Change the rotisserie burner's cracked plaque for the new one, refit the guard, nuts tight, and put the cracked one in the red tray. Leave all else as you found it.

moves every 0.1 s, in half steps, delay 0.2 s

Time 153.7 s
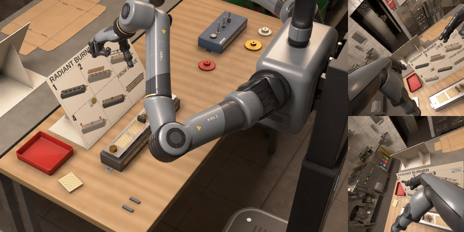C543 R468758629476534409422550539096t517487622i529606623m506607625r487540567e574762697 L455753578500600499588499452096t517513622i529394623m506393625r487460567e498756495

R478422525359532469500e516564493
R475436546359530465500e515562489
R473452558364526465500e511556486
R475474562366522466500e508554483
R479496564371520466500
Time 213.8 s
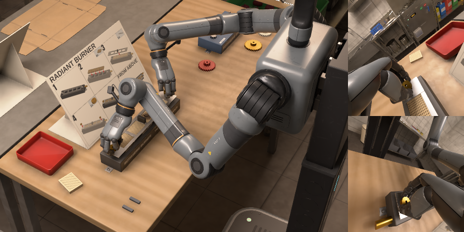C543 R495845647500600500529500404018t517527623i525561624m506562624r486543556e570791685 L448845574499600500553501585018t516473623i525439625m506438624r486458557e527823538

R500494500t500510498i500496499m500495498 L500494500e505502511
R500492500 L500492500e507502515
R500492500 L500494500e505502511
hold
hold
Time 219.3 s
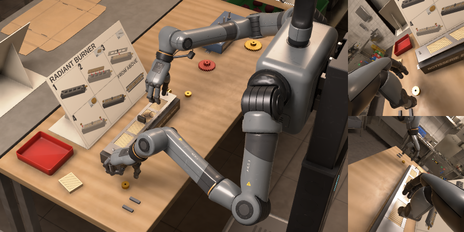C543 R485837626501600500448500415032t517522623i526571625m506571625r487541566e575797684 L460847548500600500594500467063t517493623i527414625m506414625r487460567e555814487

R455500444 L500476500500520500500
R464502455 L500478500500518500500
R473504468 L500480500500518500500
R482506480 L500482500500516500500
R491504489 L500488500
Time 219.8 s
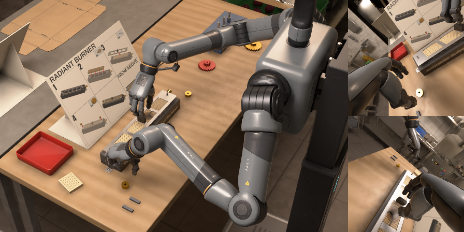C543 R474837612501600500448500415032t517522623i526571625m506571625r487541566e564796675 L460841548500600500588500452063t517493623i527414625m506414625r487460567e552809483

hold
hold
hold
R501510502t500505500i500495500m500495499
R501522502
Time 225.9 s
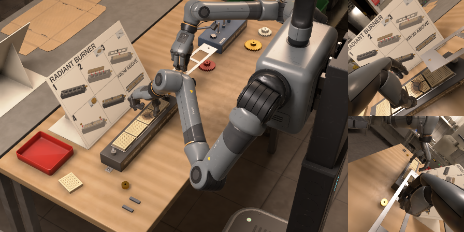C543 R511834673500600499448499415005t518535623i524558625m506557624r486543556e609788700 L476841617500600500585500447063t517493623i527414625m506414625r487460567e527823525

L503502501
hold
hold
L497512499
L497524499
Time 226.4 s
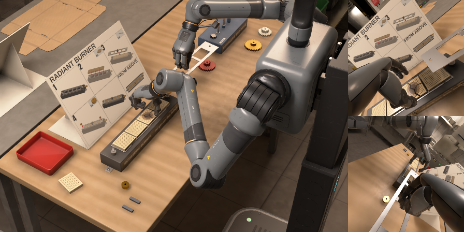C543 R512834675500600500448500415005t518535623i524558625m506557624r486543556e610788700 L476842619500600500584500446063t517493623i527414625m506414625r487460567e527823525

L498530501
L500530500
L502524499
L502516499
L500510500
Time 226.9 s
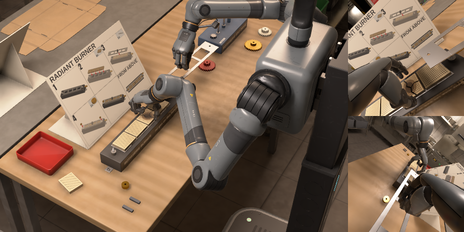C543 R512834675500600500448500415005t518535623i524558625m506557624r486543556e610788700 L476849619500600500585500447063t517493623i527414625m506414625r487460567e528823525

hold
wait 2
Li499505500m500505500
hold
Rt502529487 Li499505500m500505500
Li500505500m500505500
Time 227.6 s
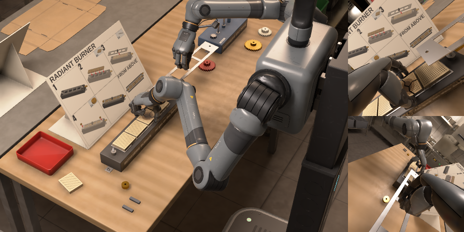C543 R512834675500600500448500415005t518535623i524558625m506557624r486543556e610788700 L476850619500600500584500446062t517493623i527415625m506415625r487460567e529824524

Li500505500m500505500
Li500505500m500505500
Lt500498500i500501500m500501500
Lt500492500i500501500m500502499r500500499
Lt500491500i500501500r500500498
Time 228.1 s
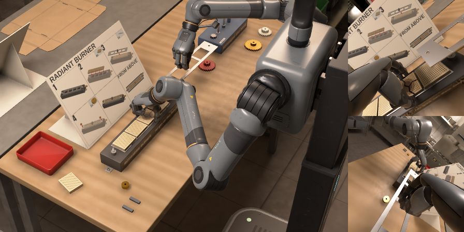C543 R512834675500600500448500415005t517535623i524558625m506557624r486543556e610788700 L476850619500600500584500446055t517493623i526422625m506422625r487460567e529824524

Lt500491500i500503500m500504499r500500497
Li500504500r500500497
Li500505500m500505500
Lt501491499i500506499m500505499r500499498
Lt501489499m500506499r500499498
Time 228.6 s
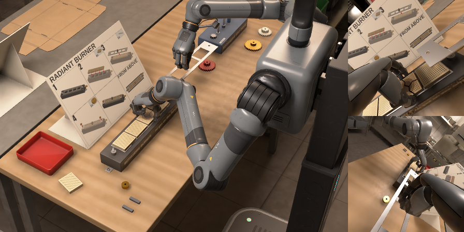C543 R512834675500600500448500415005t517535623i524558625m506557624r486543556e610788700 L476850619500600500584500446051t516490624i526423625m506423624r487460563e529824524

hold
L501494497t501487499i499507499m500507499r500500497
L501480497
L498464495t501485499i499508499m500508498r500499497
L494450487
L487452471
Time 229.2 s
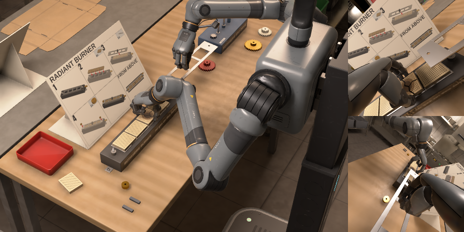C543 R512835675500600500448500415005t517535623i524558625m506557624r486543556e610788700 L476849619500600500585500447049t517489623i526424625m506424625r487459560e529824524

L477464449r500499498e491488465
L466478430e498486446
L459490413
L456498406
L455500404
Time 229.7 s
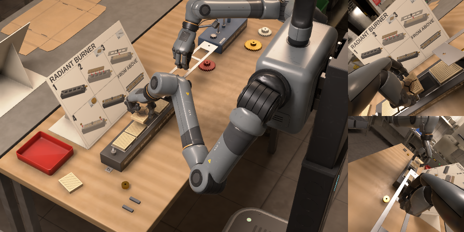C543 R512835675500600500448500415005t517535623i524558625m506557624r486543556e610788700 L471839608500600500584500446049t517490623i526424625m506424624r486457557e527821518

L456498406
L456500406
L455500404
L455500404
L455498404
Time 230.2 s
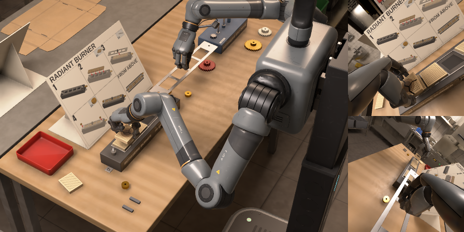C543 R512834675500600500448500415005t517535623i524558625m506557624r486543556e610788700 L459838583500600500584500446049t517490623i526424625m506424624r486457556e531816501

L455498404
L456500406
L457500410
L463506418
L467516431
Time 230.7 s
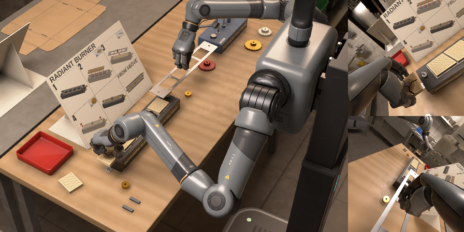C543 R512834675500600500448500415005t517535623i524558625m506557624r486543556e610788700 L445838555500600500584500446049t517490623i526424625m506424624r486457556e535809488

L475536443
L481556458
L488566473
L493570485
L498562495
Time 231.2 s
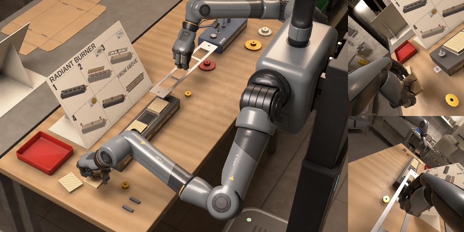C543 R512834675500600500448500415005t517535623i524558625m506557624r486543556e610788700 L438846540500600500584500446049t517490623i526424625m506424624r486457556e537807486

L502550499
L502534499
L502524499
L500514500
hold
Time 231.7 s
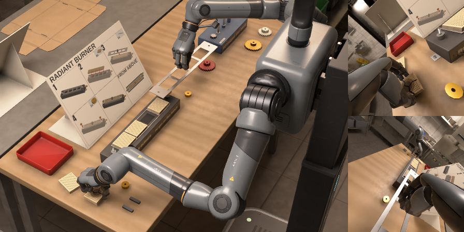C543 R512834675500600500448500415005t517535623i524558625m506557624r486543556e610788700 L437862538500600500584500446049t517490623i526424625m506424624r486457556e539811489

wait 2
R500496500 Lt501492500i500503500m500503500
Lt500499500i500500501m500501500
L502500499t500501500i500499500m500499500
Lt500501500i500498500m500498500
Lt500502500m500498500
L500496500t500503500i500497500m500497500
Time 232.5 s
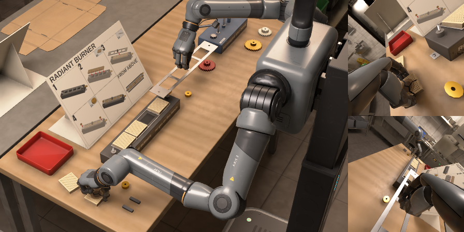C543 R512834675500600500448500415005t517535623i524558625m506557624r486543556e610788700 L437862538500600500584500446052t516491623i526423625m506423624r486457556e539811489

Rm500484490 L500484500t500508500i501489500m500490500r500501504
L498472501500498500500t500505500i501490500r500501505
L493472503500484500500t500501500i501493500r500501505
L485476507500470500500t500497500r500501506
L480482509500462500500r500501505
L475488513500462500500r500501504
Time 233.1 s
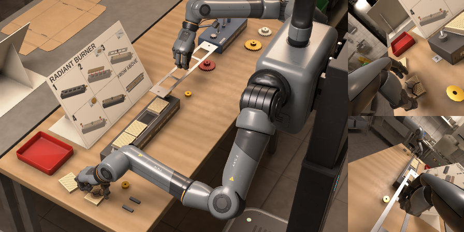C543 R512834675500600500448500415005t517535623i524558625m506557624r486543556e610788700 L436858538500600500587500451069t516497623i527412625m506413625r487458561e538811489

L473492514500462500500
L473496514500462500500r500500501
L473498514500462500500
L473498514498464501500
L473498514498464501500
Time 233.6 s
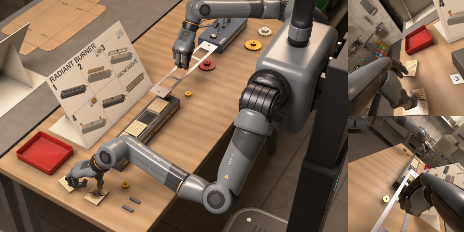C543 R512834675500600500448500415005t517535623i524558625m506557624r486543556e610788700 L429855542500600501599500484066t516495623i527412625m506412624r487460566e534817500

L473498514500462500500
L473498512500462500500
L473500514500462500500
L473500514500462500500
L473498514498462501500
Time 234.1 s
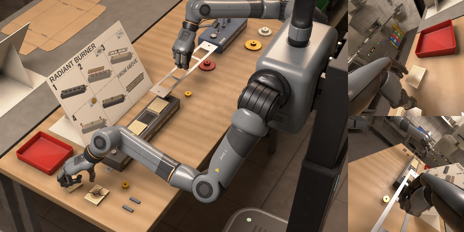C543 R512834675500600500448500415005t517535623i524558625m506557624r486543556e610788700 L422855545500600500598500520066t516495623i527412625m506412624r487459566e527819512

L473498514498464501500
L473500514500464500500
L473500514500464500500
L477500512500468500500
L487498506498482501500
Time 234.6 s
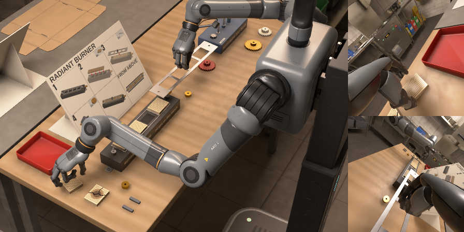C543 R512834675500600500448500415005t517535623i524558625m506557624r486543556e610788700 L414855549500600500585500553066t516495623i527412625m506412624r487459566e518817526

L496498502498494501500
hold
hold
hold
hold
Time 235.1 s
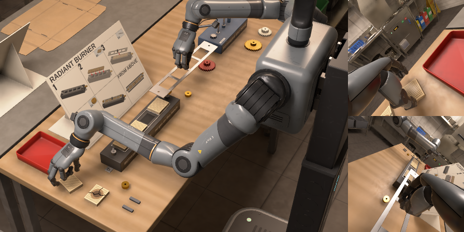C543 R512834675500600500448500415005t517535623i524558625m506557624r486543556e610788700 L411855551500600499576501565066t516495623i527412625m506412624r487459566e513815532

L508512494
L515524489500498500500
L511528491
L503524497
L500522500500498500500
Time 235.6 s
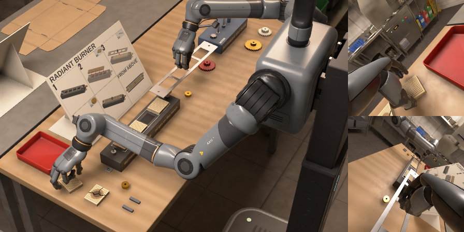C543 R512834675500600500448500415005t517535623i524558625m506557624r486543556e610788700 L413859549500600499575501566066t516495623i527412625m506412624r487459566e515816531

L500516500
L500506500
L502502499
hold
hold
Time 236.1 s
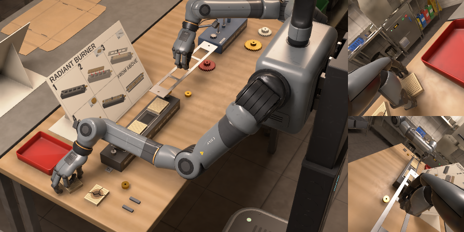C543 R512834675500600500448500415005t517535623i524558625m506557624r486543556e610788700 L413862549500600499575501567066t516495623i527412625m506412624r487459566e515816532

Lt500497500i500501500m500503500
Lt500495500i500503500m500505500
Lt500495500m500505500
Lt500495500i500504500m500505500
Lt500495500i500504500m500505500
Li500504500m500505500
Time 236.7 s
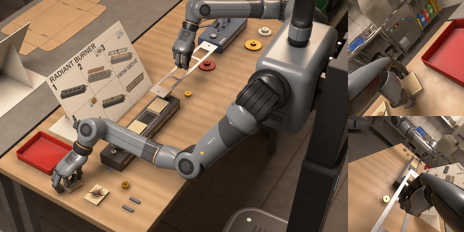C543 R512834675500600500448500415005t517535623i524558625m506557624r486543556e610788700 L413862549500600499575501567059t516491624i527414625m506417625r487459566e516816532

Lt500496500i500504500m500505500
Lt500501500i500504500m500499500
Li500505500m500499500
Li500505500
Lt501494500i500501500m500503500
Lt501488499i500502499m500506499r500500498
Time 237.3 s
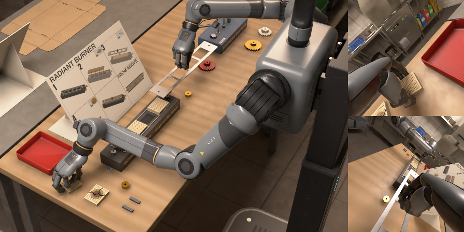C543 R512834675500600500448500415005t517535623i524558625m506557624r486543556e610788700 L413862549500600499575501567053t516489624i526421625m506419625r487459566e516816532

Lt501484498i500504499m500508498r500500497
Li500506499
Li499508499m500508498r500500497
Lr500500497
hold
Lt501486499r500500497
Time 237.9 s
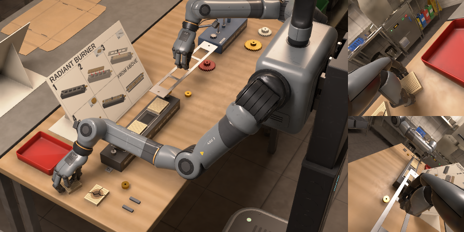C543 R512834675500600500448500415005t517535623i524558625m506557624r486543556e610788700 L413862549500600499575501567049t517487623i526421624m506421624r487459563e516816532

hold
L500494500
L502486499i500507500m500507499r500499498
L502476499501502502500
L502468499500506500500
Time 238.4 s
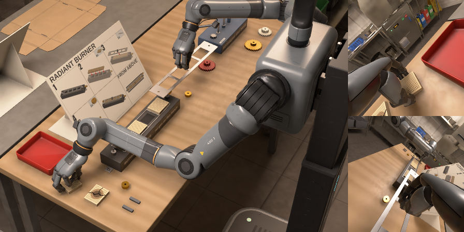C543 R512834675500600500448500415005t517535623i524558625m506557624r486543556e610788700 L413862550500600499575501567049t516487624i526421624m506421624r487459559e516816532

L503450501500512500500r500499498e497496479
L507426506500522500500
L518420516500530500500
L529426531500530500500
L545446548500532500500
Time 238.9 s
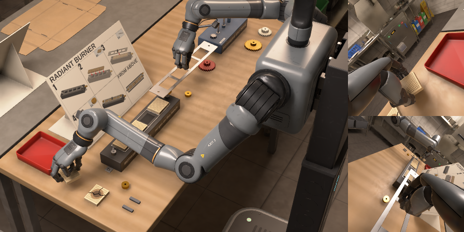C543 R512834675500600500448500415005t517535623i524558625m506557624r486543556e610788700 L414848551499600500582501557049t516487624i526421625m506421625r486458556e516816528

L557466564502534499500
L569484574501536497500
L573492579499536498500
L574498581500536500500e530516493
L574500581502538499500
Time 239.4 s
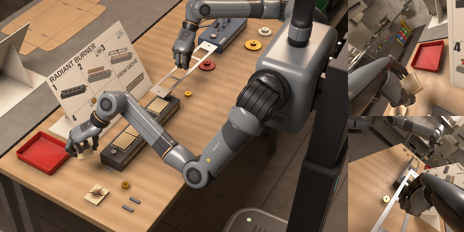C543 R512834675500600500448500415005t517535623i524558625m506557624r486543556e610788700 L428838566499600500596501528049t516487624i526421625m506421625r486458556e522820525

L574500581502538499500
L574500581500538500500
L574500581499538498500
Rt502528488 L574498581501538497500
L573498579502536499500e509504505
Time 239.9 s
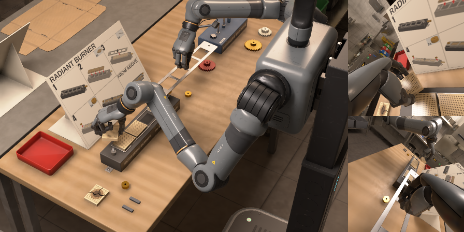C543 R512834675500600500448500415005t517535623i524558625m506557624r486543556e610788700 L450838591499600500599501489049t516487624i526421625m506421625r486458556e530824525

L573500579500536500500
L569502574500536500500
L563506568502532499500
L553512555502528499500
L541518543500522500500
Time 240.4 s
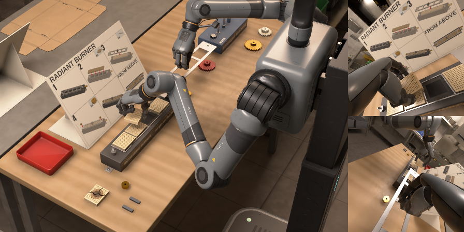C543 R512834675500600500448500415006t516535623i524557625m506557624r486543556e610788700 L468838610499600500591501460049t516487624i526421625m506421625r486458556e531825527

L527524530500516500500
L514524516
L507518506
L503508501502500499500
hold
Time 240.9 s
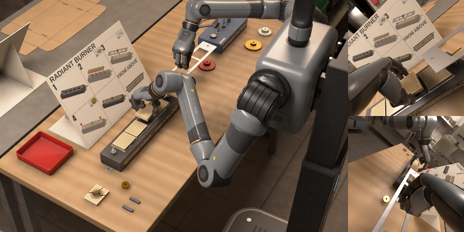C543 R512834675500600500448500415006t516535623i524557625m506557624r486543556e610788700 L476844619499600500584500446049t516487624i526421625m506421625r486458556e533826529

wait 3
L501498497
hold
L503500497
L503504497
L502506499
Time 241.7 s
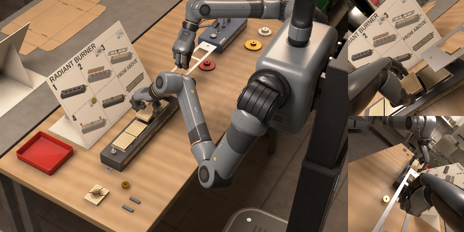C543 R512834675500600500448500415006t516535623i524557625m506557624r486543556e610788700 L476844618500600500584500446049t516487624i526421625m506421625r486458556e534826529

L500508500
L500510500
L502510499
L502508499
L502508499
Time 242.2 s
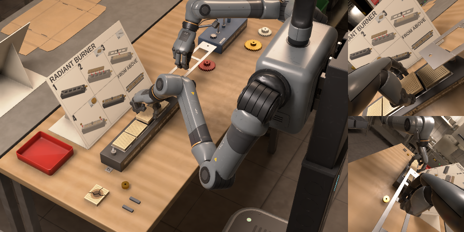C543 R512834675500600500448500415006t516535623i524557625m506557624r486543556e610788700 L476847618500600500584500446049t516487624i526421625m506421625r486458556e535826528

Rt503529487m500484491 L500510500
L500510500
L500510500
L502510499
L502508499
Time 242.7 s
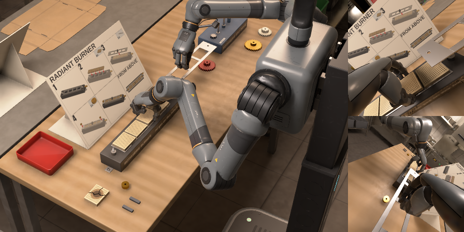C543 R512834675500600500448500415006t516535623i524557625m506557624r486543556e610788700 L476850618500600500584500446049t516487624i526421625m506421625r486458556e535826528

L500500500
L501498497
hold
hold
L502500499
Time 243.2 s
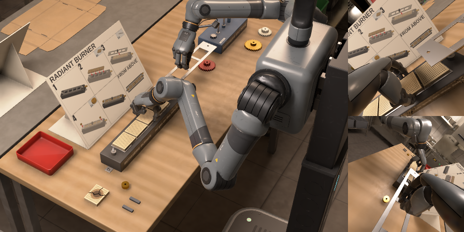C543 R512834675500600500448500415006t516535623i524557625m506557624r486543556e610788700 L476850618500600500584501446049t516487624i526421625m506421625r486458556e535827528

hold
Lt501487499i500506499
Lt500494500i500503500m500503500
Lt500501500i500499500m500499500
L502498499
